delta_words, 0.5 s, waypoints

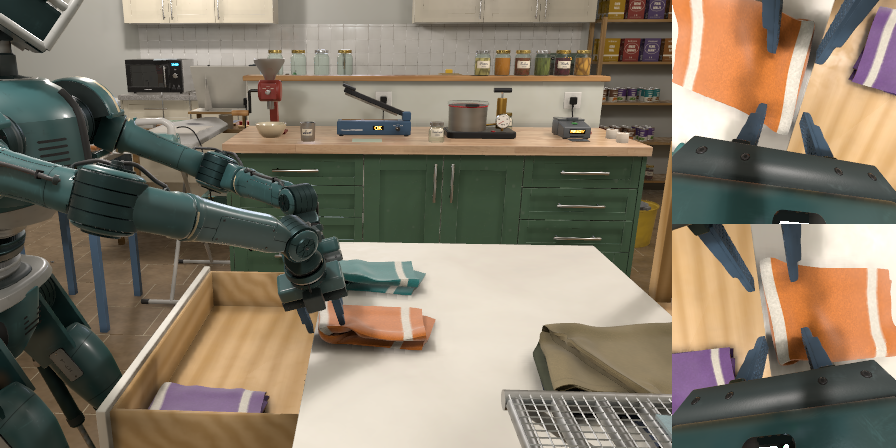R -20 479 1015, 22 89 41, 97 -25 3, 47. L -23 482 1102, 25 92 -30, -97 26 -1, 47. Base. Camera 1312, 0 28 96, 100 0 0

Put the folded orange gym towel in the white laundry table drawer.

R right 2 down 5 tipaway 0 L right 2 down 5 tipaway 0 B500500500
